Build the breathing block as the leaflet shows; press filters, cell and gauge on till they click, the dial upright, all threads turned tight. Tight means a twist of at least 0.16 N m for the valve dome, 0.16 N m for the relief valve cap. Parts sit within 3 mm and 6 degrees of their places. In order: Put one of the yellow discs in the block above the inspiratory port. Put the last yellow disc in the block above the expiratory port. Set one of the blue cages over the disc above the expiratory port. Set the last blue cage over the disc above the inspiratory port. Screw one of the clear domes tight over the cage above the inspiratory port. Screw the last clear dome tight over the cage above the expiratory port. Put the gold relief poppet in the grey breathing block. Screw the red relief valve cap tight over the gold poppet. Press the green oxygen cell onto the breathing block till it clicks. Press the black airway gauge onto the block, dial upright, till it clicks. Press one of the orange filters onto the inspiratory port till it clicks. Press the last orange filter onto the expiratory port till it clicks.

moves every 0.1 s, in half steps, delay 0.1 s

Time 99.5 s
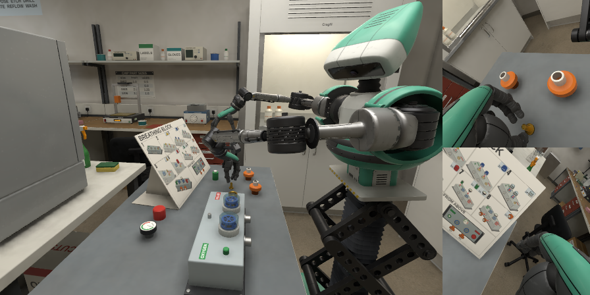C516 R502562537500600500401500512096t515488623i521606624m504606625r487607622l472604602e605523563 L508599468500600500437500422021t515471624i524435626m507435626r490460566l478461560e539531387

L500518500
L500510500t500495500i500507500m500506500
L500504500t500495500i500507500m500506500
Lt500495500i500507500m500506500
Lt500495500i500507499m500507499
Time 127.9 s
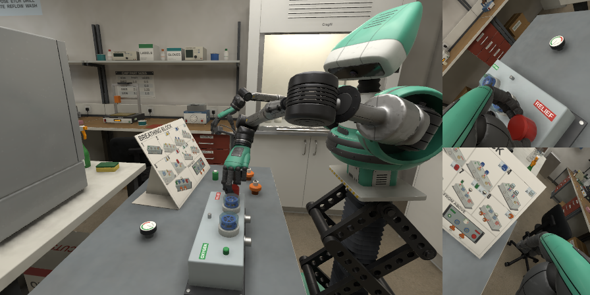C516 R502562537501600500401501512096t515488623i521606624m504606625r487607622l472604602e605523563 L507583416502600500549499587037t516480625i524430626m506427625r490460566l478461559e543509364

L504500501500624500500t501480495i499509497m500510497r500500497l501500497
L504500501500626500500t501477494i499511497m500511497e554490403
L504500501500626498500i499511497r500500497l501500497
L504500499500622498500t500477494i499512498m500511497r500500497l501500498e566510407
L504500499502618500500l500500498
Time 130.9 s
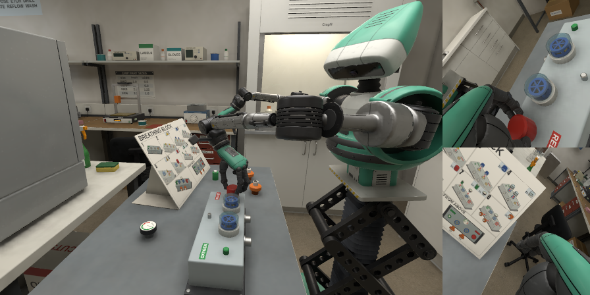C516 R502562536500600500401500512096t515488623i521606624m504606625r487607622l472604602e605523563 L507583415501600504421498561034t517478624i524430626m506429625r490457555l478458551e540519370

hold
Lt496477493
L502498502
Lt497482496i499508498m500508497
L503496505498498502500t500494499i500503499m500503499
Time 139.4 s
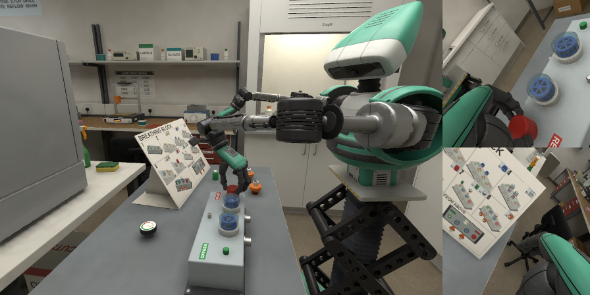C516 R502562536500600500401500512096t515488623i521606624m504606625r487607622l472604602e605523563 L508583415502600505416499555032t521478624i524431626m505431625r490457556l478458551e540520369

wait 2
L502496502t492483496i499510498m501507498
L502490502t496494499i500503499m500503499
L499468504498500502500t500501500i500499500m500499500e501480504
L498448510498494502500i499499500m500499500e502462511
L492446527498470502500t500502500i499498500m500498500e500468522
L489468545498442500500t498505500i500493500m500494500r500501502l500501501e496488532
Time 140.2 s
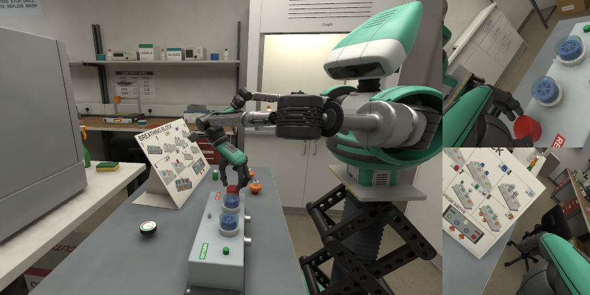C516 R502562537500600500401500512096t515488623i521606624m504606625r487607622l472604602e605523563 L508578416502600505416499554034t520479624i524430626m505430625r490457556l478458551e540517370

L483484564496424499500t496507500i500491500m501492500r500502506l501503503
L479494575496418499500t496505500r500501504l500502504
L478498587498418500500t497503500r500503504l501501506
L477500591498418500500t498496500i500504500m500503500r500501506l501501506
L479504596498418500500t499492499i499504499m500503499r500501505
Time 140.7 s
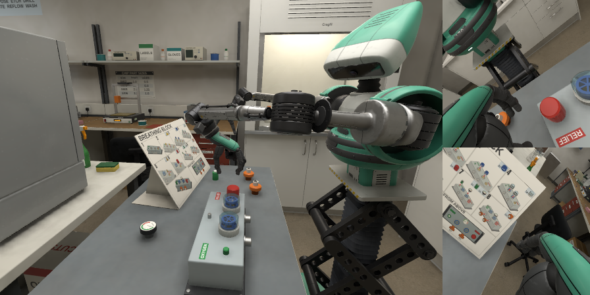C516 R502562537500600500401500512096t515488623i521606624m504606625r487607622l472604602e605523563 L504574432501600503400501496049t516486625i524421626m506421625r490459561l478460555e539518380

L476506597498416500500t499497500i500503500m500502500
L476510597498416500500t500495500i500503500m500502500e500508520
L476512599500416500500t500488498i500507499m500506499r500499498l500499498e500512512
L476516599500416500500t500497500i500502500m500502500r500499500l500499500
L476518597500416502500t500504500i500498500m500499500r500500501l500500501
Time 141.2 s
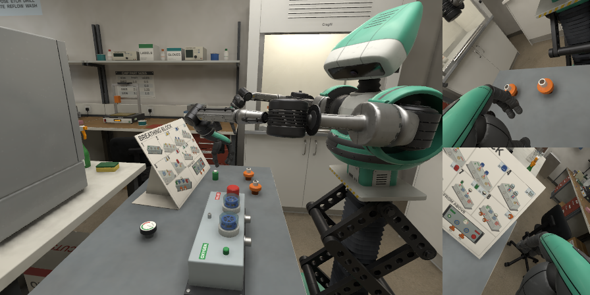C516 R502562537500600500401500512096t515488623i521606624m504606625r487607622l472604602e605523563 L498575456502600502427502432034t515477624i524428625m506426625r490460565l479461559e539522388

L477518595498416502500
L479520596498416502500
L480524590498418502500e503482527
L479526584500420502500e506476532
L482526568499428504500e507472534
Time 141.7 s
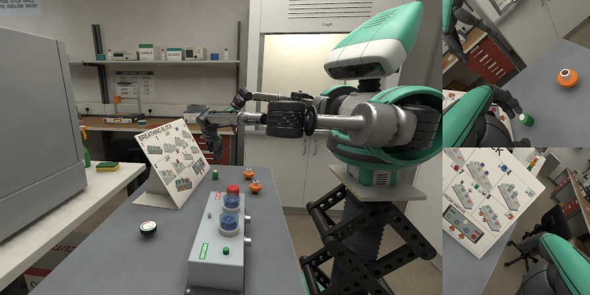C516 R502562537500600500401500512096t515488623i521606624m504606625r487607622l472604602e605523563 L493580480503600500490501401040t515480624i524426625m506425625r490460566l479461560e539522393

L485524552499438504500e509474535
L491526535499454504500e509482528
L493524523500470502500e506500522
L498518512500484502500
hold
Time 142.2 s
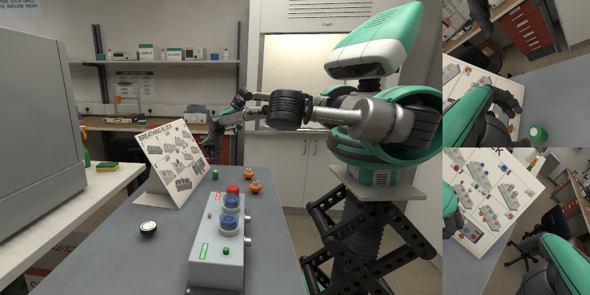C516 R502562537500600500401500512096t515488623i521606624m504606625r487607622l472604602e605523563 L490587493502600501536500407040t515480624i524426625m506425625r490460566l479461560e541518401

hold
L500500498
hold
hold
L505516495e498510489
L510532492e495524485
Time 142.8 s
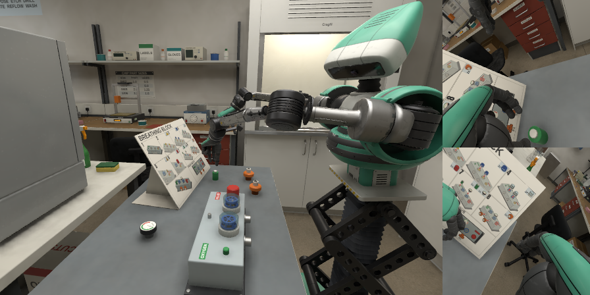C516 R502562537500600500401500512096t515488623i521606624m504606625r487607622l472604602e605523563 L490588493501600501539500408040t515480624i524426625m506425625r490460566l479461560e541518402

L510546492e495536487
L505544497e497538493
L502542500e500536500
L502534500t500497500i500503500m500502500e500532502
L500524500t500495500i500505500m500504500
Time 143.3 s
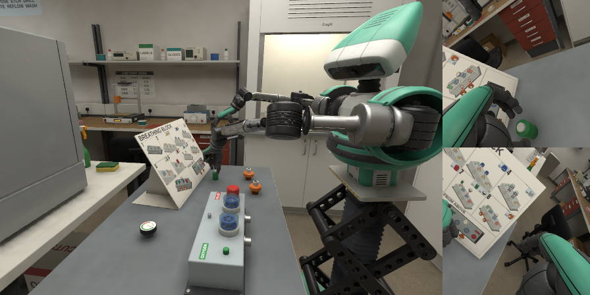C516 R502562537500600500401500512096t515488623i521606624m504606625r487607622l472604602e605523563 L492597492501600501539500408040t515480624i524426625m506425625r490460566l479461560e540526400

L502514500m500504500
Lt500496500i500505500m500504500
L502502500t500497500i500505500m500504500
L500500500t500497500i500505500m500504500
Lt500497500i500505500m500504500
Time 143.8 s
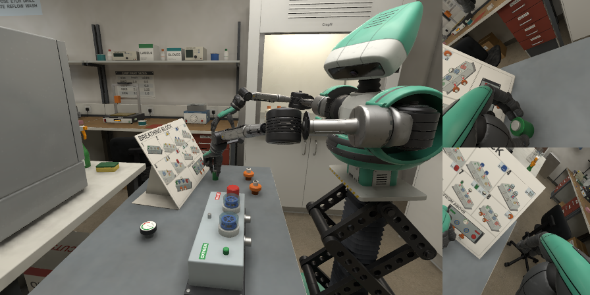C516 R502562537500600500401500512096t515488623i521606624m504606625r487607622l472604602e605523563 L492601492501600501539500408027t515475624i524433625m506431625r490460566l479461560e541529400

Lt500496500i500505500m500504500
Lt500499500i500501500m501500500
Lt500492498i499503499m500502499r500500499l500500499
Lt501484495i499506497m500506497r500500497l501500497
Lt502480494i498509497m499509497
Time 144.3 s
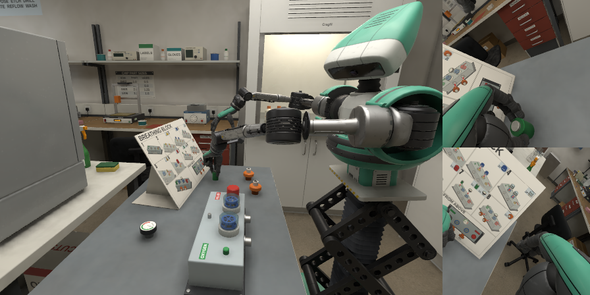C516 R502562537500600500401500512096t515488623i521606624m504606625r487607622l472604602e605523563 L492601492501600501539500408024t515473624i524436626m507433625r490460566l479461560e541529400

Lt502482495r500500497l501499497
Lt502482495i498510497m500510497r500500497l501500497
L501484496r500500497l500500498
L500458488r500500497l500500498
L501434465500496500500
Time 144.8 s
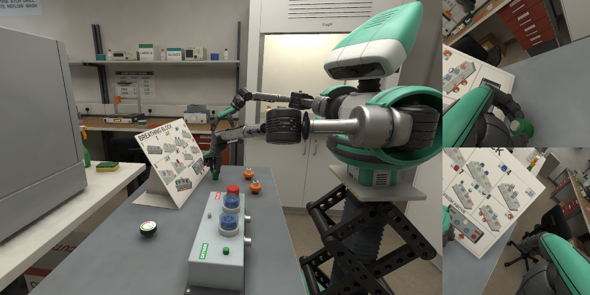C516 R502562537500600500401500512096t515488623i521606624m504606625r487607622l472604602e605523563 L492600492501600501538500408021t516472624i523437625m506434625r490460561l479461555e541529400

L504424431500492500500t501482494i499510497r500499497l500499498e491432423
L508426402500490500500e499422394
L510432382500488500500
L511442374500488498500r499499499l500499498
L510446371498490498500e528456379
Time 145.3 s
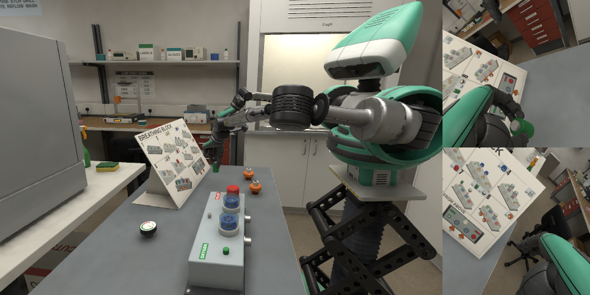C516 R502562537500600500401500512096t515488623i521606624m504606625r487607622l472604602e605523563 L493584474500600501544501410021t516472624i524437625m507434625r491459557l479460553e540513379

L510450369498490498500e537466385
L510454367498490498500r500499499l500499499e548474385
L513460366498490498500e556488385
L513464364498490498500e560498394
L511462364500490500500e570504396
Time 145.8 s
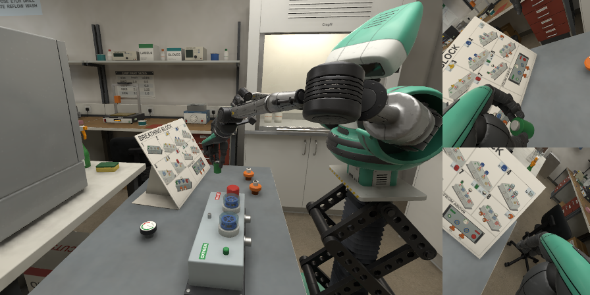C516 R503562537501600500401501512096t515488623i521606624m504606625r487607622l472604602e605523563 L495572442500600501552501415021t516472624i524437625m507434625r490458556l478458551e549506350

L512468362500490498500e574512405
L512472362498492498500e577522413
L509474363498492498500e581528421
L509478363498490500500e581532431
L512484362498490500500e584534439
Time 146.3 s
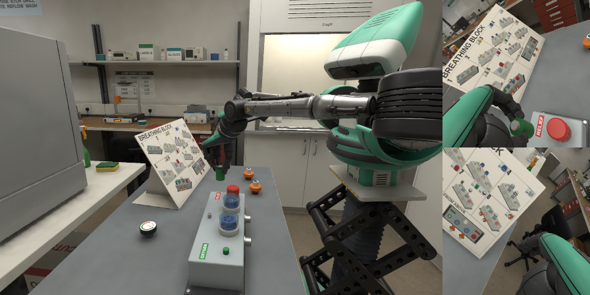C516 R502562537500600500401500512096t515488623i521606624m504606625r487607622l472604602e605523563 L498564408500600502559501419021t516472624i524437625m507434625r490458556l478458551e568509326

L512488360500490500500e582536449
L512498360500490498500
L510506359498488498500
L509520363498488498500
L510536380498488500500
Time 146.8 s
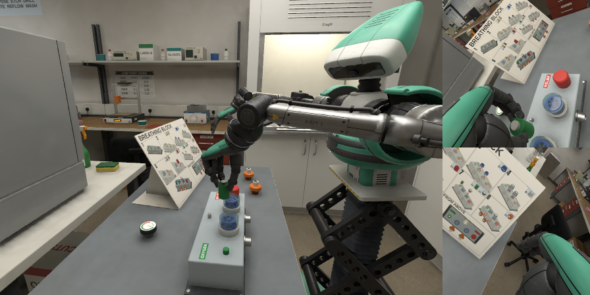C516 R502562537500600500401500512096t515488623i521606624m504606625r487607622l472604602e605523563 L500562374500600502567501425021t516472624i524437625m507434625r490458556l478458551e588519314

R500500500 L508554408500490500500
L506560442
L502558472
L502544492498500500500
L500522498t502482495m499510496r500499500
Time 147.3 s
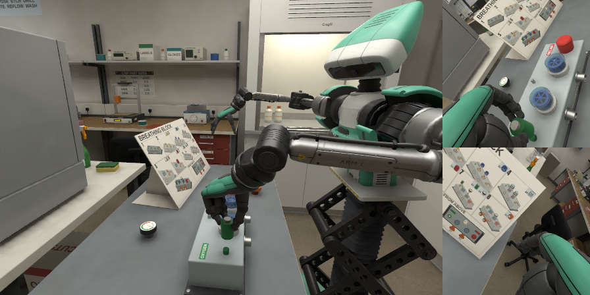C516 R502562537500600500401500512096t515488623i521606624m504606625r487607622l472604602e605523563 L502574354500600502571501430021t516472624i524437625m507434625r490458556l478458551e597525311

hold
hold
hold
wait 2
L498502498
L497504493498500502500
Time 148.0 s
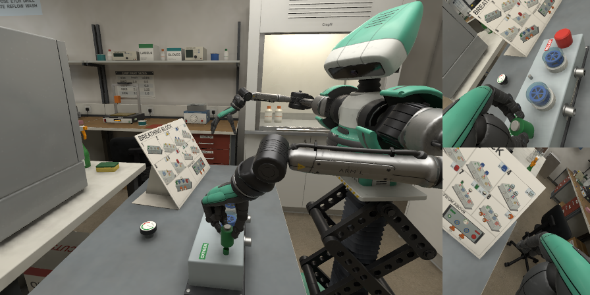C516 R502562537500600500401500512096t515488623i521606624m504606625r487607622l472604602e605523563 L502577353500600501571501430021t516472624i524437625m506435625r490457556l478458551e597526311

L497508493
L499510496498498502500
L500512498
L500512500
L500512500
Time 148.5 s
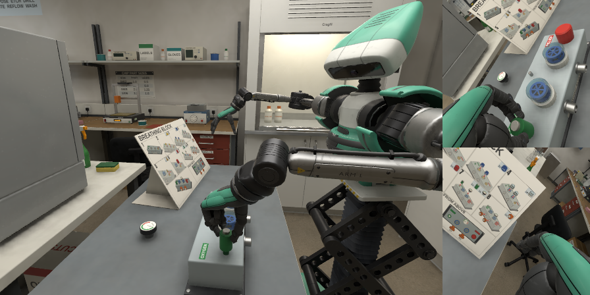C516 R502562537500600500401500512096t515488623i521606624m504606625r487607622l472604602e605523563 L501579352499600500572501431021t516472624i524437625m506435625r490457556l478458551e597526311

L500510500
hold
L500504500
hold
hold
hold
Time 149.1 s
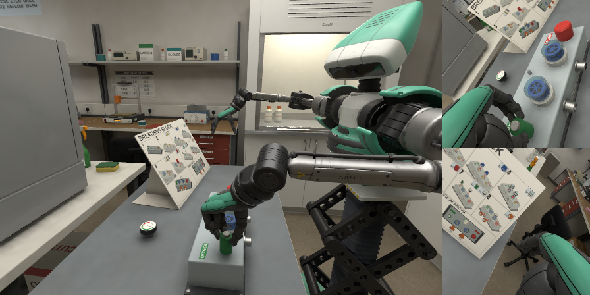C516 R502562537500600500401500512096t515488623i521606624m504606625r487607622l472604602e605523563 L501581352499600500572501431021t516472624i524437625m506435625r490457556l478458551e597526311

L500506500t503470488i498514495m499515493l500500501
L500510500t504463483i497518493m499518491
L500514500t504462483i497519493m500519491
L500516500l501500500
L500518500
L500522500t504462482
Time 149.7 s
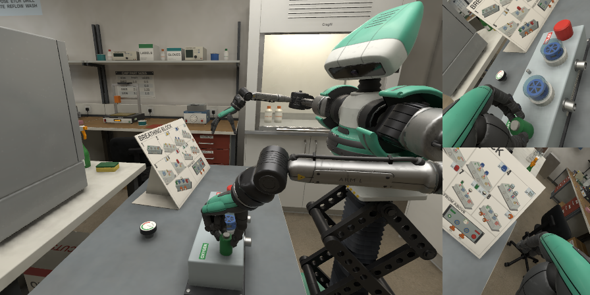C516 R503562537500600500401500512096t515488623i521606624m504606625r487607622l472604602e605523563 L501582352498600500572501431019t516471624i524438625m507435624r490457556l478458551e597526311

L500524500
L500524500
L500528500
L500532500
L496502499500500498500
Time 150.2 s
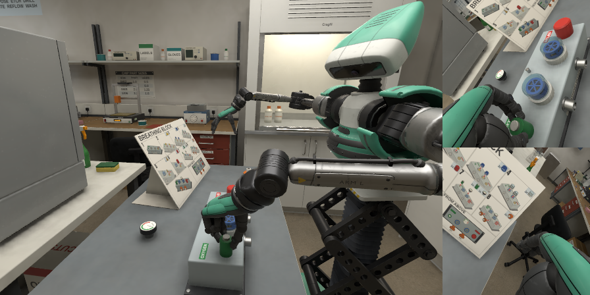C516 R503562537500600500401500512096t515488623i521606624m504606625r487607622l472604602e605523563 L501583352498600500572501431019t516471624i524439625m508435624r490457556l478458551e597526311

L498502500
hold
Li496518493m498517493
hold
hold
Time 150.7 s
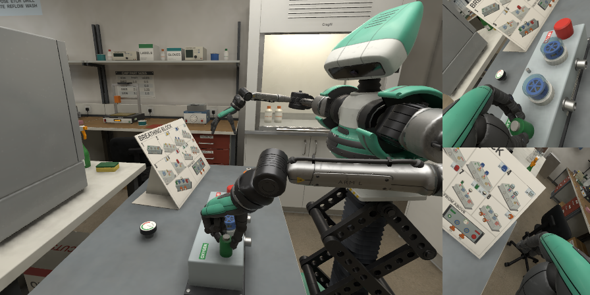C516 R503562537500600500401500512096t515488623i521606624m504606625r487607622l472604602e605523563 L501583352499600500572501431019t516472624i524439625m507436624r490457556l478458551e597526311

L500498500500502500500
L500494500
L500492500
hold
Li497519492m498518491
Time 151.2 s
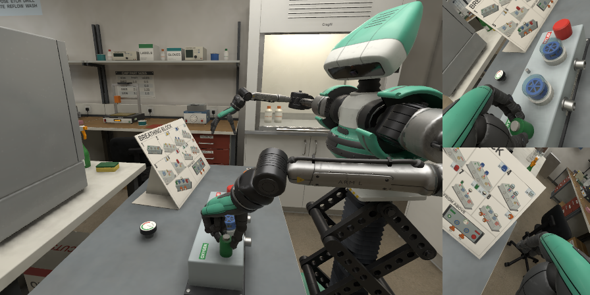C516 R502562537500600500401500512096t515488623i521606624m504606625r487607622l472604602e605523563 L501582352499600500572501430019t515471624i524439625m507435625r490457556l478458551e597526311

hold
hold
L500496502t502480493i498510496m501510496
Lt500501500i499500500m501500500
Li500499500m501499500
L500494500t500501500i500498500m501498500
